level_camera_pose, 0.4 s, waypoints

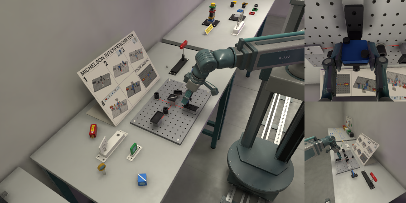R 121 713 778, -26 96 15, -51 0 -86, 41. Base. Camera 800, -4 68 73, 100 6 0
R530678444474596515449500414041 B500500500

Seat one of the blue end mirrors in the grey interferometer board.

R530681445474596515449500414029
